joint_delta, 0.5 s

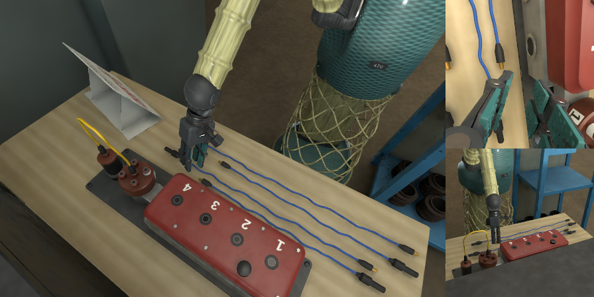R joints 143 14 -15 100 -3 -24 107, 787 -492 963, 27 -9 -96, 77 -57 27, 29. Torso joints 601. Camera 1123 -275 1566, -55 -20 -81, -35 94 1

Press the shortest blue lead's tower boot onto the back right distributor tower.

R447495559443429359368500
